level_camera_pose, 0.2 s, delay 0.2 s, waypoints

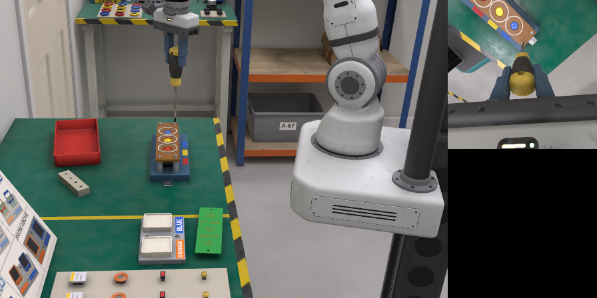R -103 459 1396, -1 100 1, -79 -1 62, 31. Base. Camera 691, 2 45 89, 100 -4 0
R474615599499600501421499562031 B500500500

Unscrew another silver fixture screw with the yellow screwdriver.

R474616599499600501416499555000
